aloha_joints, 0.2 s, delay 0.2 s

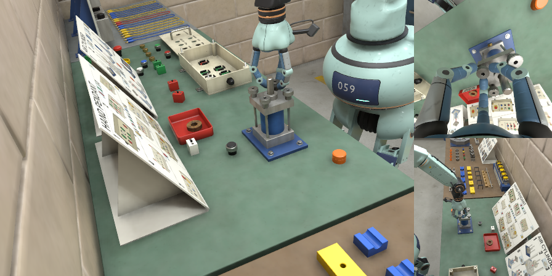R joints 8 15 121 1 39 -21, 395 -55 148, 0 0 -100, 98 21 0, 26, tips 0 -21 147, 18 10 146, -18 12 146. Torso joints 313. Base. Camera 1046 455 546, -52 -65 -55, -71 69 -15
[0.138, 0.253, 2.118, 0.020, 0.683, -0.362, 0.18, 0.000, -0.021, 0.147, 0.018, 0.010, 0.146, -0.018, 0.012, 0.146, 0.313, 0.000, 0.000, 0.000]

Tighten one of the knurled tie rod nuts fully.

[0.140, 0.254, 2.117, 0.025, 0.685, -1.117, 0.15, 0.000, -0.017, 0.147, 0.015, 0.009, 0.146, -0.015, 0.009, 0.147, 0.313, 0.000, 0.000, 0.000]
